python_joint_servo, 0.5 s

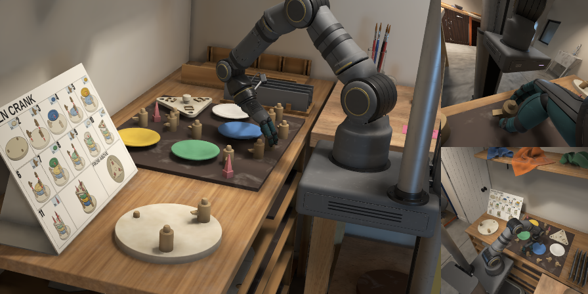R joints 25 42 -2 97 1 85 -145, 312 -157 906, -33 -23 -91, -58 82 1, 39, tips 13 13 105, 17 65 106, 3 65 105. Torso joints 588. Base. Camera -5 1542 1589, 24 -89 -39, -96 -28 6
arm.servo_j([0.443, 0.730, -0.027, 1.685, 0.014, 1.484, -2.523])
arm.gripper.move(0.039)
arm.move_thumb(0.013, 0.013, 0.105)
arm.move_index(0.017, 0.065, 0.106)
arm.move_middle(0.003, 0.065, 0.105)
torso.move(0.588)
base.move(0.000, 0.000, 0.000)

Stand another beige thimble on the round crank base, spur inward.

arm.servo_j([0.446, 0.739, -0.028, 1.687, 0.011, 1.469, -2.526])
arm.gripper.move(0.025)
arm.move_thumb(0.013, 0.023, 0.105)
arm.move_index(0.017, 0.056, 0.106)
arm.move_middle(0.003, 0.056, 0.105)
